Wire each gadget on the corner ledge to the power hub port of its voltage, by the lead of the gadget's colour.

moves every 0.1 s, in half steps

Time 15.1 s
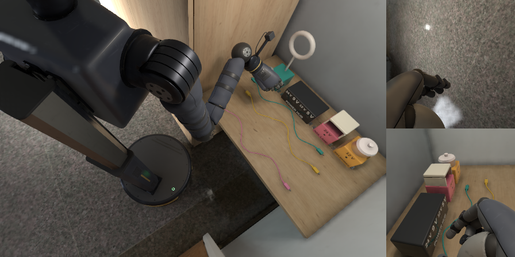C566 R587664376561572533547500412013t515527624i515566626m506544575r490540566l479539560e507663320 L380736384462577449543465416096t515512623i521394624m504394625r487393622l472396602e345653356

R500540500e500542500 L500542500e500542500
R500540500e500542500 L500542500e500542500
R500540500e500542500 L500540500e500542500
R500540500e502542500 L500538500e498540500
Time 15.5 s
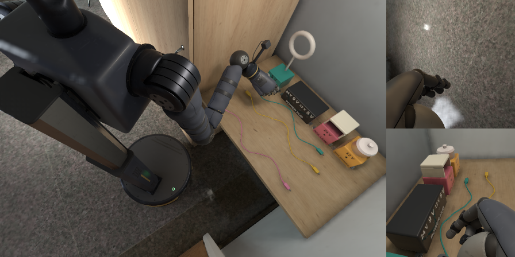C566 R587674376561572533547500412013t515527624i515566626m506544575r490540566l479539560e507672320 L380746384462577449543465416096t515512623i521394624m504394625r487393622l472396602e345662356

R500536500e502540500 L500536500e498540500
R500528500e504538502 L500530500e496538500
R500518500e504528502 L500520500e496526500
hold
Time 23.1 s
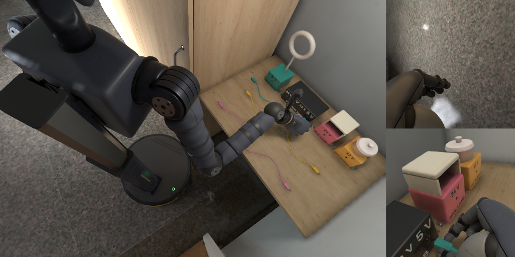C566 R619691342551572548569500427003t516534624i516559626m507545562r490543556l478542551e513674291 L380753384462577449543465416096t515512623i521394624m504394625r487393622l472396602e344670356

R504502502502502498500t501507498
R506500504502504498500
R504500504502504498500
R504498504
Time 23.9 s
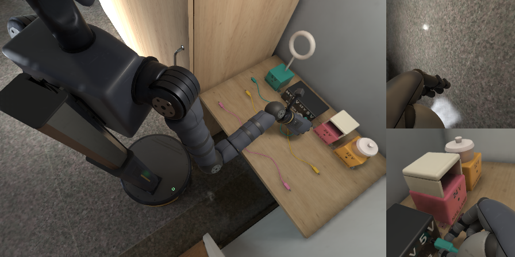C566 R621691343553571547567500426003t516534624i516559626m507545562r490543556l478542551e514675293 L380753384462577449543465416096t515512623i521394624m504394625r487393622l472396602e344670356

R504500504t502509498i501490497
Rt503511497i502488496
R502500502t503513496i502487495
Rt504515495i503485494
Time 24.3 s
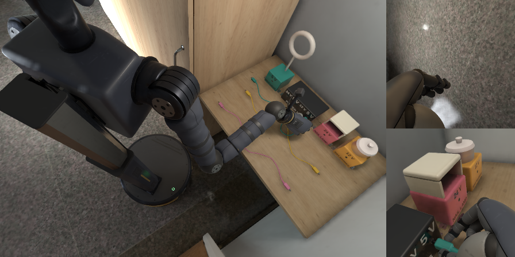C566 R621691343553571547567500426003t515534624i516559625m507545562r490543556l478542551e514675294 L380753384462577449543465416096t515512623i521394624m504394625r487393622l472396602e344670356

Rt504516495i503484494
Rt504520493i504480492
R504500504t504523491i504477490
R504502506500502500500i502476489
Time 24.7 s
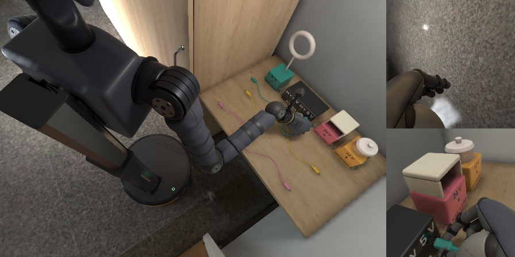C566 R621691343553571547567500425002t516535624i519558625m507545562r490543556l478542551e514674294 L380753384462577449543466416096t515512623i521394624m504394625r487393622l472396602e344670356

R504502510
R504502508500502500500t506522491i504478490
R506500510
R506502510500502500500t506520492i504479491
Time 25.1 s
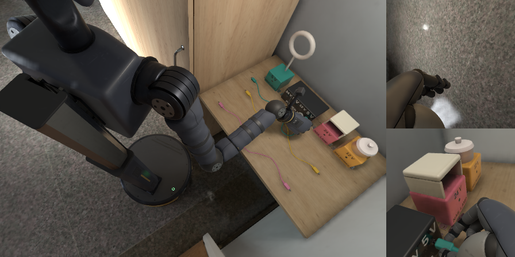C566 R622691343554571546565500424002t515535624i516558625m507545562r490543556l478542551e514675295 L380753384462577449543465416096t515512623i521394624m504394625r487393622l472396602e344670356

R506504510
R508504510500502500500
R508502512
R508502514t506520492i501477490
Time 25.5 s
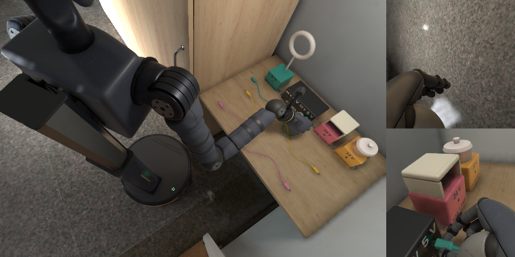C566 R622691343555571545564500423001t515536623i519559625m507545562r490543556l478542551e515675297 L380753384462577449543466416096t515512623i521394624m504394625r487393622l472396602e344670356

R508504516502500500500
hold
hold
R506502512500498500500
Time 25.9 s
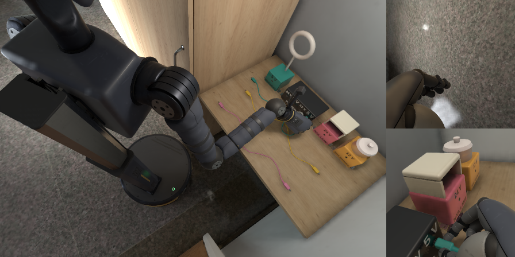C566 R622691344555571545563500422002t516535624i518559625m507545562r490543556l478542551e515675297 L380753384462577449543466416096t515512623i521394624m504394625r487393622l472396602e344670356

Rt507521492i502478490
R508502512500500500500
R510502514500502500500
R508502518t500522491i498477489
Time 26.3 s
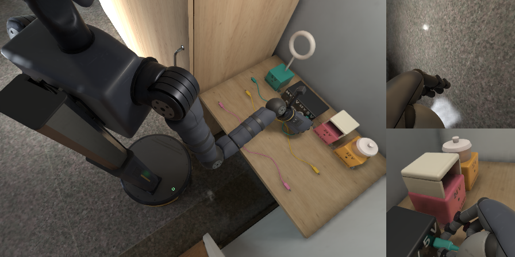C566 R622691344555571543562500422001t517535624i523558625m507545562r490543556l478542551e515675298 L380753384462577449543466416096t515512623i521394624m504394625r487393622l472396602e344670356

R508502520502500498500t501524490i498476489
hold
R506504514500500500500
hold
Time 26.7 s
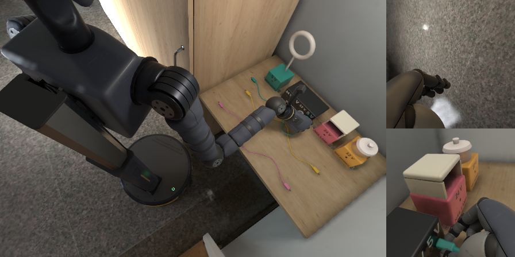C566 R623691345556571543561499421001t513536623i516559625m507545562r490543556l478542551e515676300 L380753384462577449543466416096t515512623i521394624m504394625r487393622l472396602e344670356

Rt505522492i505476490
hold
R504504508t504521492i504477490
R502504502t505520493i504478491
R500502498t505519493i504479491
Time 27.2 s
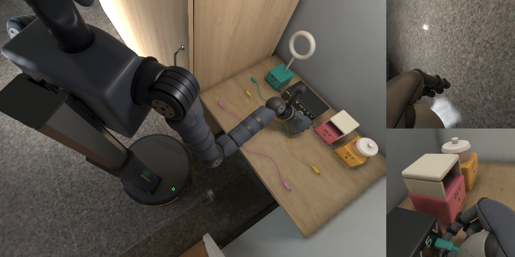C566 R622691344556571543561500421002t515535624i522558626m507545562r490543556l478542551e515676299 L380753384462577449543465416096t515512623i521394624m504394625r487393622l472396602e344670356

R500500498t503519493
R502498500t501520492i496480491
R502496504t501521492
Rt502522492i497479491
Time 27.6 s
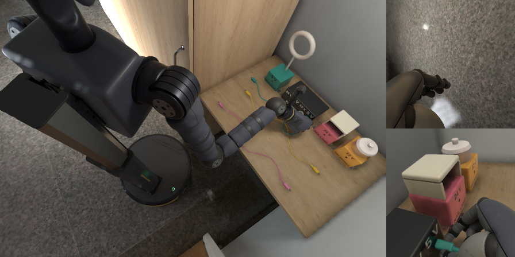C566 R623691344556570543561500421002t513535624i516558625m507545562r490543556l478542551e515676299 L380753384462577449543465416096t515512623i521394624m504394625r487393622l472396602e344670356

Rt504520493i503480492
Rt504516495i503484494
R500502500t503511496i502490496m500500502r500499501l500499501
R502502502t502501499i499500499m500499504r500499503l501497503
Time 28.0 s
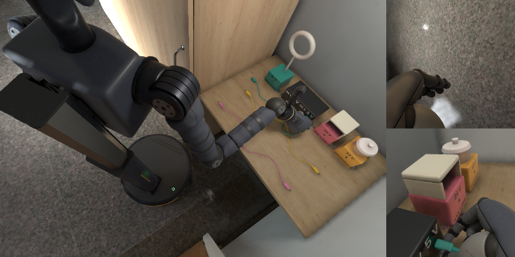C566 R623691344556570543561500421002t514534624i517558625m507545563r490543556l478542551e515676299 L380753384462577449543465416096t515512623i521394624m504394625r487393622l472396602e344670356

Rt501494500i498508500m500499507r500498508l501498507
R500498500t502493501i499509501r500498507
R492488492500498502500t502493501i499508501r500499505l500500504e500494482
R482476488500494502500t501497500i500503500m500500502r500499503l500500502e497492468
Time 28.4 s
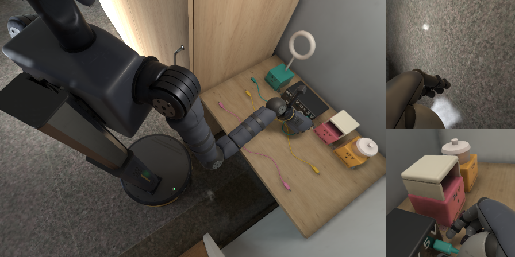C566 R621689343555571544562500422014t515527625i515568626m507544570r490541565l478539558e515675297 L380753384462577449543465416096t515512623i521394624m504394625r487393622l472396602e344670356

R468468495500482508500t500499500m500500502
R456466511500472514500i500499500m500500502
R457478535498462520500m500500502
R461492555497456524500m500500502
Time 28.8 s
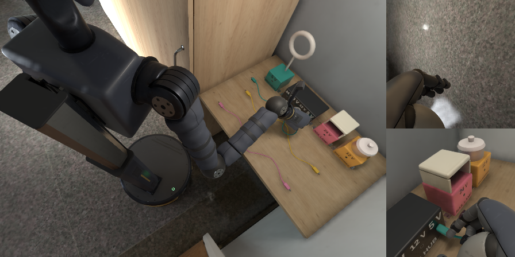C566 R612684348535577554578508438014t515526625i515567626m507544572r490540566l478539559e516672289 L380753384462577449543465416096t515512623i521394624m504394625r487393622l472396602e344670356

R463500565497452524500e544472479
R463502569494450522500m500500502e548470485
R461504571492450518500e546472495
R460502575494450512500e542476503
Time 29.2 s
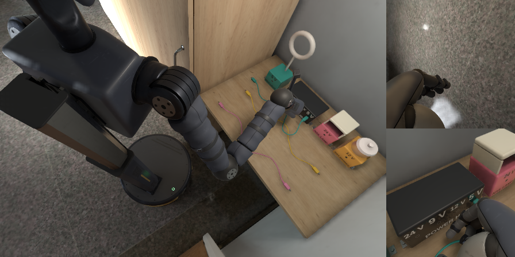C566 R603685362505582557592518466014t515526625i515567626m507544574r490540566l478539559e525666286 L380753384462577449543466416096t515512623i521394624m504394625r487393622l472396602e344670356

R458502577498448506500
R456504579502448498500
R456504579510448492500
R456506577516450488500
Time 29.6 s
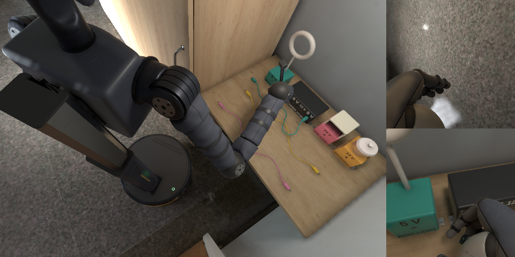C566 R592686381481581556598516509014t515526625i515567626m507544574r490540566l478539559e530664288 L380753384462577449543465416096t515512623i521394624m504394625r487393622l472396602e344670356

R456508573520452486500
R457512569522454488500
R467522559522460490500
R475530549520466492500
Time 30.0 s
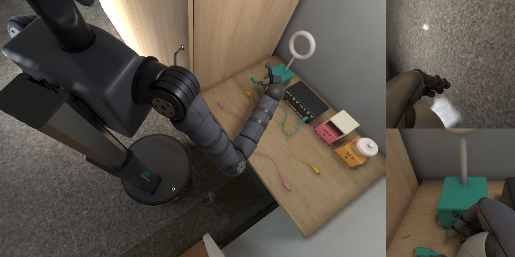C566 R583689395469574559591504542014t515526625i515567626m507544574r490540566l478539559e531664289 L380753384462577449543465416096t515512623i521394624m504394625r487393622l472396602e344670356

R485532530514476496500
R492528516508486498500
R496516506
R500506502502498500500
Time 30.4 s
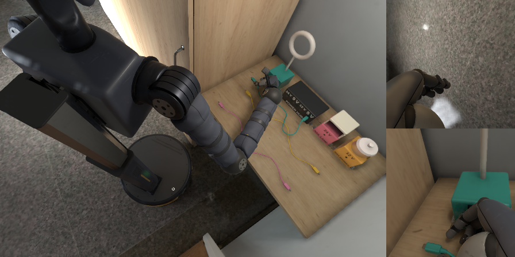C566 R581694399465572560586500551014t515526625i515567626m507544574r490540566l478539559e532664291 L380753384462577449543465416096t515512623i521394624m504394625r487393622l472396602e344670356

hold
R500500500
hold
R498508508
R496514518500498500500
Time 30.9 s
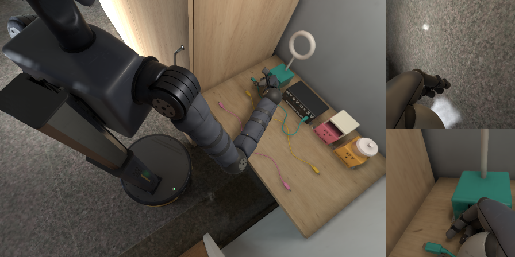C566 R581695399464572560586500551014t515526625i515567626m507544574r490540566l478539559e532664291 L380753384462577449543465416096t515512623i521394624m504394625r487393622l472396602e344670356

R494518520
R494516516
R492516512
R494514510
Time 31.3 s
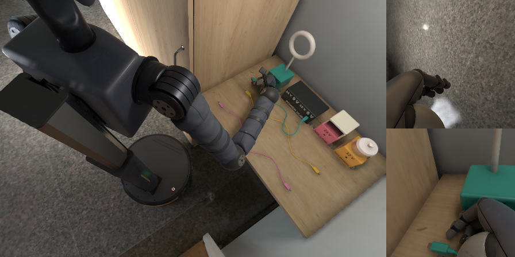C566 R580698403464572559585500552014t515526625i515567626m507544574r490540566l478539559e532666295 L380753384462577449543465416096t515512623i521394624m504394625r487393622l472396602e344670356

R496508506
Rt499501500
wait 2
Rt499506500i500494500
hold
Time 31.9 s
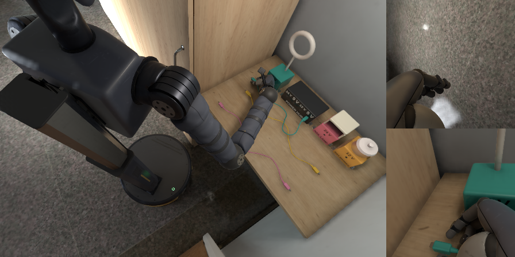C566 R579699404464572560585500552012t516528625i515566626m507544574r490540566l478539559e531666295 L380753384462577449543465416096t515512623i521394624m504394625r487393622l472396602e344670356

Rt499506500i500493500
Rt499506500i500494500
Rt499502499i500497499
Rt500509497i502490497m500500498r500500499l501500499
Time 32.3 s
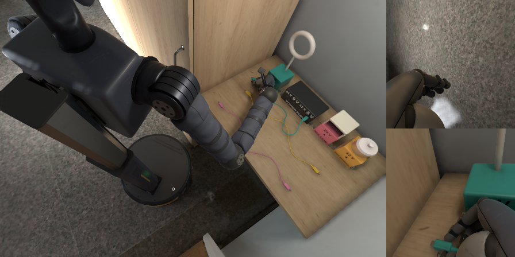C566 R579699404464572560585500552004t516533625i515560626m507544575r490540566l478539559e531666295 L380753384462577449543465416096t515512623i521394624m504394625r487393622l472396602e344670356

Rt501515495i503485494m500500497r500500497l501500497
Rt501518494i503483494m500500497
Rt501519493i503482493m500500497r500500497l501500497
Rm500500497r500500497
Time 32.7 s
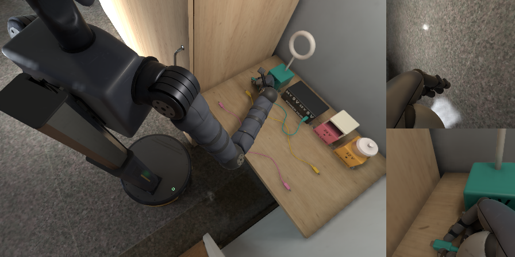C566 R579699404464572560585500552001t517534624i517558625m507544571r490540563l479539556e531666295 L380753384462577449543465416096t515512623i521394624m504394625r487393622l472396602e344670356

Rm500500497l500500498
Rt500518494m500500497r500500497l500500498
hold
Rm500500497r500501497l500501498
hold
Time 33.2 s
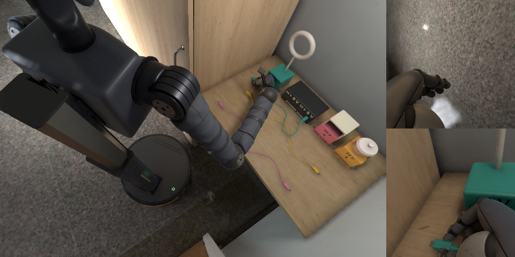C566 R579699404464572560585500552001t517535624i517558626m507544567r490540559l479540553e531666295 L380753384462577449543465416096t515512623i521394624m504394625r487393622l472396602e344670356

Rt500517494i501483493m500500497l500501498
Rt500516494r500501499l500501499
hold
Ri503484494m500501499r500501499l500501499
R500494498498502500500
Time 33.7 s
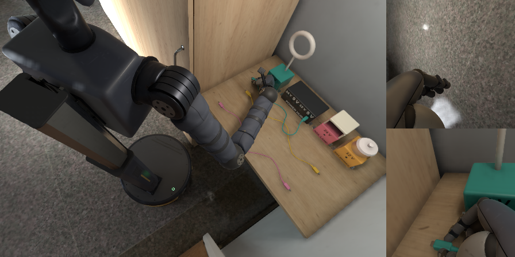C566 R579699404464572560585500552002t516534624i516558625m507544564r490541557l478541551e531666295 L380753384462577449543465416096t515512623i521394624m504394625r487393622l472396602e344670356

R498482498498506500500t501517494i503483493r499501499
R494468496500514500500t501515495i502485494r499501499
R492458492500528500500t501509497i501491497m500500499r500502499
R494464486500540500500t501508498i501492498
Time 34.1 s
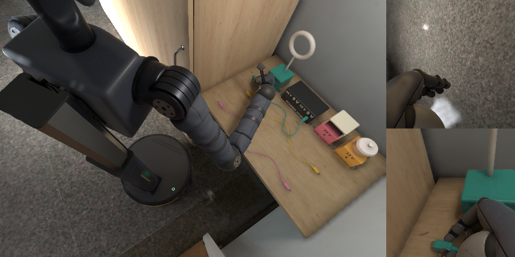C566 R578693403471572563591501542002t516534624i516558625m507545563r490543556l478542551e527669295 L380753384462577449543466416096t515512623i521394624m504394625r487393622l472396602e344670356

R500478484500546500500t501509497i501491497
R502492484500550500500t501511497i502489496
R504498484500552500500t501512496i502487495
R504500484500550500500t501514496i502486495
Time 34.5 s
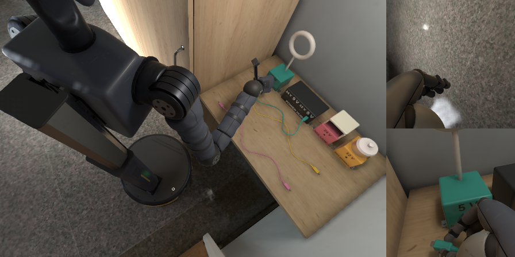C566 R579690400492572569599501511003t516534624i516558625m507545562r490543555l478542551e510678302 L380753384462577449543466416096t515512623i521394624m504394625r487393622l472396602e344670356

R502500484500550498500t502517494i503484494e431524551
R502500484500552498500t502519493i503482493e455514539
R502498486500550500500e475508533
R502500488500550500500t502518494e487504534
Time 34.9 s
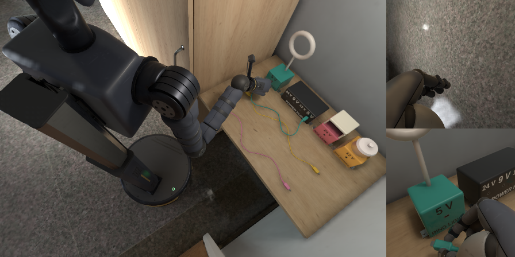C566 R581690395522572566595500468002t516535624i516558625m507545562r490543555l478542551e499682311 L380753384462577449543465416096t515512623i521394624m504394625r487393622l472396602e344670356

R502500488498550500500e497500534
R504500488498550500500t502515495i503485494e511498536
R506500490500550500500t502517494i503483493e521498536
R510500494500550500500t502514495i503485494e531494539
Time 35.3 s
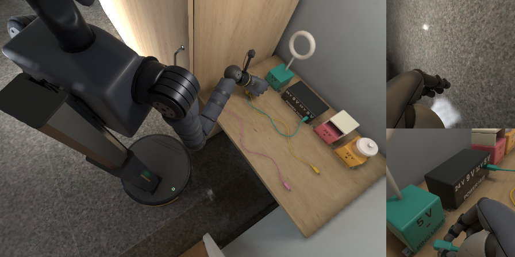C566 R583690392542572555579500439002t516535624i516558625m507545562r490543555l478542551e500682319 L380753384462577449543465416096t515512623i521394624m504394625r487393622l472396602e344670356

R516500498500548500500t502516495i503484494e541490545
R520502504500538500500t501515495i502485495e541488543
R520504510500524500500t501513496i501487495e535488535
R516502510498514500500t501507498i501492497e523490524
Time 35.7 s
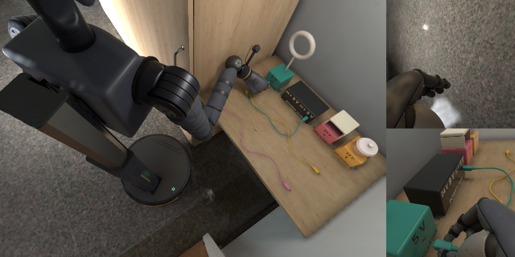C566 R587691392559572538554500416002t516535624i516558626m507545562r490543555l478542551e508679327 L380753384462577449543465416096t515512623i521394624m504394625r487393622l472396602e344670356

hold
Ri501492498m500500501r499500501
R500500500
hold
